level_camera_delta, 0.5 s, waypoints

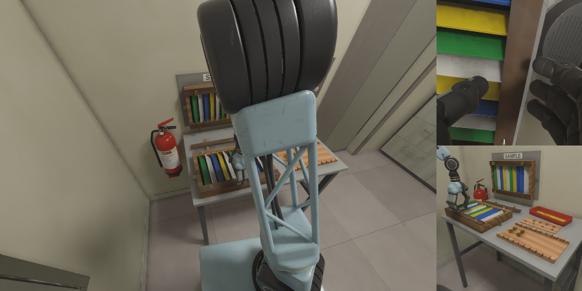R 108 686 490, -1 100 0, 33 0 -94, 50, tips 0 -38 176, 30 36 178, 0 36 178, -30 36 178. Base. Camera 795, 0 70 71, 100 0 0

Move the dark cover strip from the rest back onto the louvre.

R476488593500407500499t500500500i500499500m500500500r500501500 B500500500
